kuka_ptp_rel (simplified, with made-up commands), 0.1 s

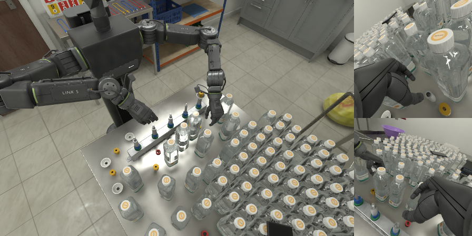R joints 125 46 -115 127 76 -46 90, 464 -49 250, -6 41 -91, 99 15 0, 18, tips 12 18 105, 13 61 105, 6 36 62, -8 34 55, -18 33 50. L joints 84 55 -88 99 77 -50 31, 578 189 128, -6 -17 -98, -94 34 0, 19, tips 12 -18 104, 13 -61 105, 5 -37 62, -8 -34 56, -18 -33 50. Torso joints 692. Base. Camera 831 -242 823, -43 38 -82, 64 77 3

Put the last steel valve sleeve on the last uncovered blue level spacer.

R: GRIP(18.0)
L: PTP_REL {A1 -0.91, A2 -0.29, A3 -0.11, A4 -0.39, A5 -0.73, A6 0.78, A7 0.13}
L: GRIP(18.9)
